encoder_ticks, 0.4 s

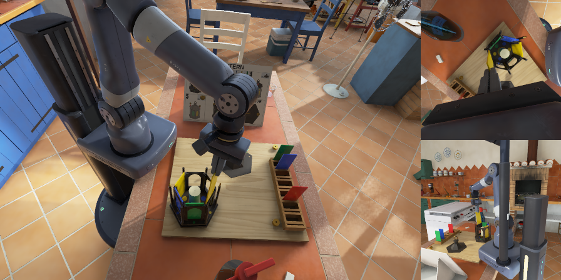R joints 6 16 92 -8 72 -93, 439 -66 293, -1 -13 -99, -100 1 0, 2. Torso joints 483. Base. Camera 521 -353 748, -24 61 -75, 89 45 8
2111,2230,3095,1956,2864,994,2,483,0,0,2048

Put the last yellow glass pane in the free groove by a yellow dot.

2102,2235,3096,1957,2859,1004,0,483,0,0,2048
